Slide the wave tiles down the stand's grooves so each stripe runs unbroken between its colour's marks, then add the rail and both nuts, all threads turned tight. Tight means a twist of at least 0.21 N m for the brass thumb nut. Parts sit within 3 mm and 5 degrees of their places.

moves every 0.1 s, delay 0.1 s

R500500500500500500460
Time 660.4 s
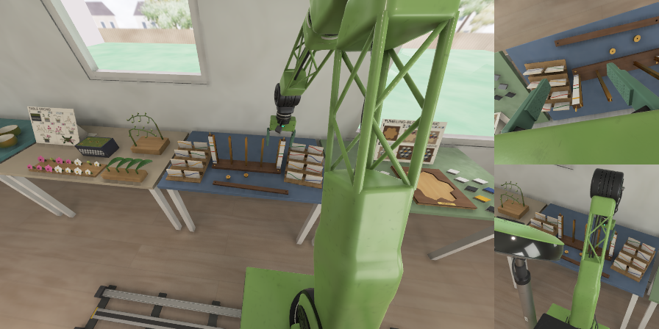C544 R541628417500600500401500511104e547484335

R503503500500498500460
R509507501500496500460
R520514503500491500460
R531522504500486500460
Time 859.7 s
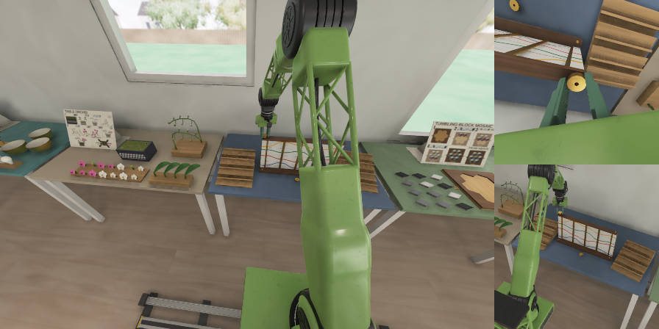C544 R527647458500600500404500471029e538509370

R500501500500541500500
R500501500500542500500
R500501500500542500500
R500501500500541500500
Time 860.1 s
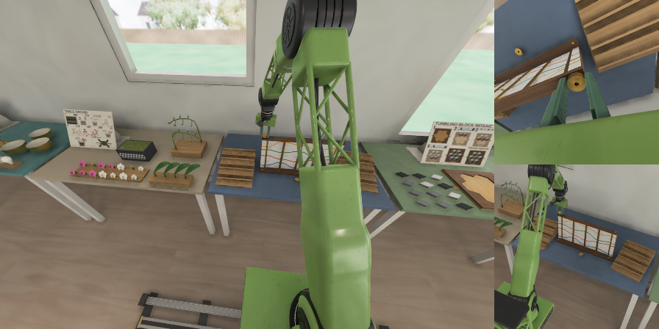C544 R527647458500600500405500533029e538509370

R500501500500541500500
R500501500500542500500
R500501500500542500500
R500501500500541500500
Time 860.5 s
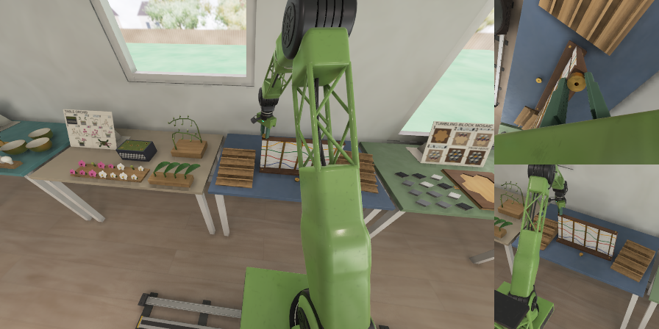C544 R527647458500600500442500582029e538509370

R500501500500541500500
R500501500500542500500
R500501500500542500500
R500501500500541500500
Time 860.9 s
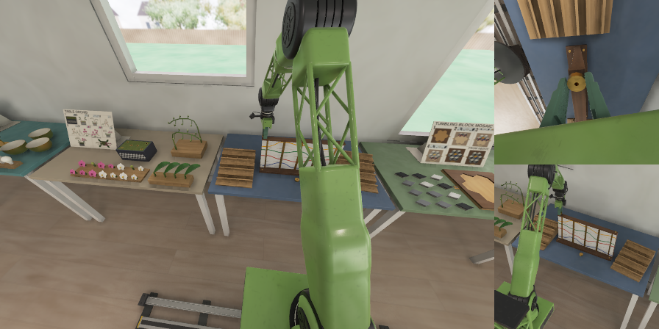C544 R527647458500600500501500600029e538509370

R500501500500541500500
R500501500500542500500
R500501500500542500500
R500501500500540500500
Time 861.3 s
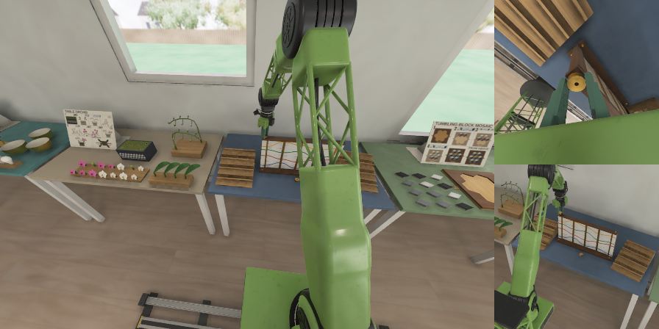C544 R527647458500600500559500580029e538509370

R500501500500531500500
R500501500499521500510
R500501500499511500507
R500501500500504500500
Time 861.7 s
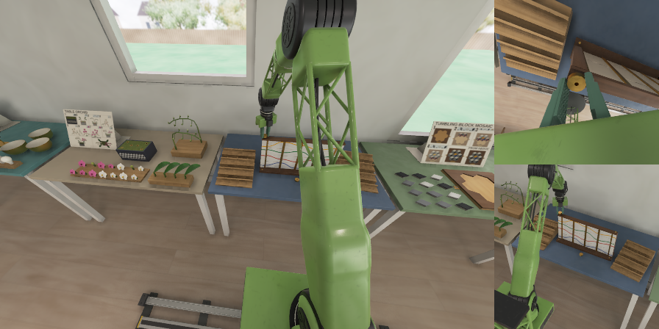C544 R527647458500600500589500545031e538510370

hold
hold
R500500500500500500500
hold
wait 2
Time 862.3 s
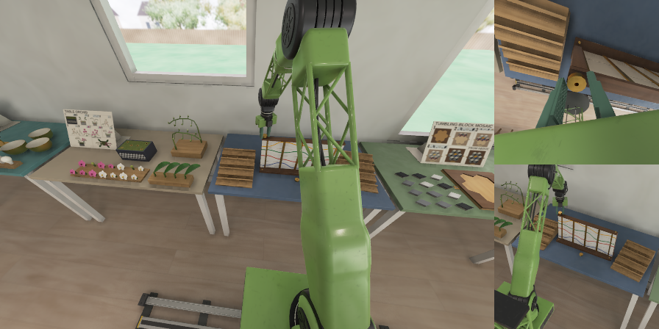C544 R527647458500600500591500541036e538510370

R500500500500483500500
R500500500500465500500
R500500500500459500500
R500500500500459500500
